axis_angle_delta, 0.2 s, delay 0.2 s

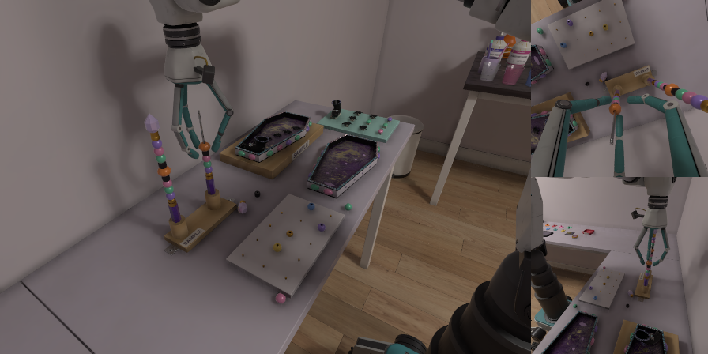R 598 46 180, 0 -1 -100, 77 64 0, 36, tips 0 -24 199, 21 12 199, -22 12 199. Camera 167 430 492, 47 -67 -57, -83 -56 -3

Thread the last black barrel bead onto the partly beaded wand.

position: 0.0 0.0 7.9; gripper: 3.1; thumb: 0.0 0.3 0.0; index: -0.3 -0.1 0.0; middle: 0.3 -0.2 0.0
